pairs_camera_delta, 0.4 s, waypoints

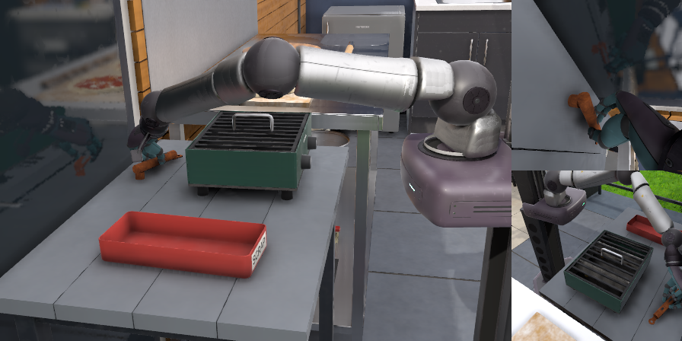R -248 -27 1438, 31 52 80, -89 -14 44, 15, tips 15 32 124, 23 63 125, 7 62 125, -10 41 57, -22 41 51. Base. Camera 1345, -4 -93 -37

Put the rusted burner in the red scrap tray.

position x=+2 y=-17 z=-16 grip=-15 thumb thumb_x=+2 thumb_y=+21 thumb_z=-8 index index_x=-1 index_y=-10 index_z=-3 middle middle_x=+0 middle_y=-10 middle_z=-4 ring ring_x=+0 ring_y=+2 ring_z=-1 little little_x=+0 little_y=+1 little_z=-1 | base forward=+0 left=+0 turn_left=+0.0
